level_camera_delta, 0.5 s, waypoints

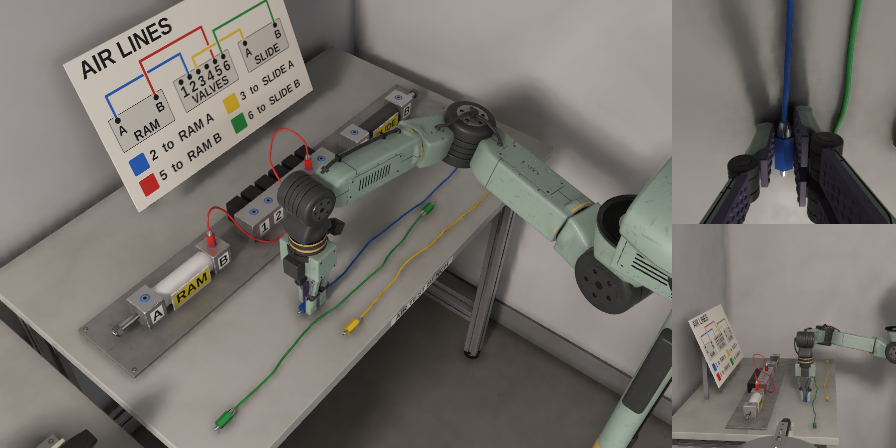R -44 1039 814, 0 100 0, 78 0 -63, 13. Base. Camera 1879, 0 72 69, 100 0 0

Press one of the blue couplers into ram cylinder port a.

R423448485540461520487
